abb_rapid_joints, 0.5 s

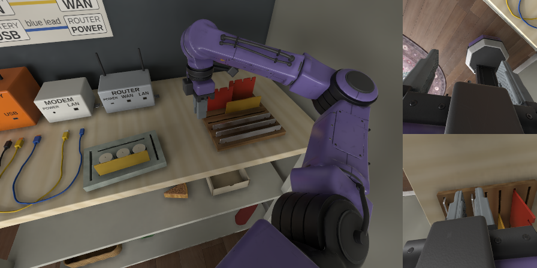R joints 128 73 68 106 -31 -125 9, 457 -360 107, 0 1 -100, 93 -37 0, 18. L joints 157 32 33 76 2 -120 59, 511 297 264, 0 0 -100, 0 -100 0, 94. Torso joints 629. Base. Head -42 46. Camera 110 -54 486, 52 -47 -72, -67 -74 0
T_ROB_R: MoveAbsJ [127.8,72.8,68.3,106.3,-31.3,-125.2,8.6], vmax, fine, tool0;
T_ROB_R: g_MoveTo 18.3;
T_ROB_L: MoveAbsJ [156.9,31.8,32.7,76.0,2.1,-119.8,59.5], vmax, fine, tool0;
T_ROB_L: g_MoveTo 94.0;
Set_torso [629.1];
Set_base [0.0,0.0,0.0];
Set_head [-42.0,45.9];

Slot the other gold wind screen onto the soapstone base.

T_ROB_R: MoveAbsJ [131.7,83.4,66.0,95.0,-32.3,-136.4,-3.8], vmax, fine, tool0;
Set_base [-0.1,0.0,0.0];
Set_head [-41.9,45.9];
